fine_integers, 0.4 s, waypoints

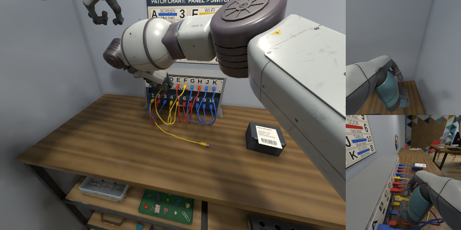R 916 -13 173, 46 -24 -86, -46 -89 0, 2, tips 26 41 133, 28 70 136, 9 55 79. L 980 190 441, 55 -11 -83, -18 -98 1, 14, tips 24 -34 133, 26 -82 135, 9 -54 92. Base. Head -5 34. Camera 265 -8 456, 83 -7 -56, -9 -100 0
91613,-1323,17293,28296,-6823,7897,162,2565,4087,13304,2765,7033,13559,895,5543,7869,98048,19028,44113,29309,-2659,8919,1392,2376,-3389,13328,2589,-8209,13537,898,-5432,9229,0,0,0,-860,5924

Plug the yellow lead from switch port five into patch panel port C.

92468,-1555,17117,28307,-6722,8063,0,2512,4980,12968,2944,5992,13058,897,5516,7893,97948,19089,44220,29300,-2657,8930,1418,2378,-3367,13330,2515,-8223,13520,899,-5434,9241,-6,9,2,-850,5922
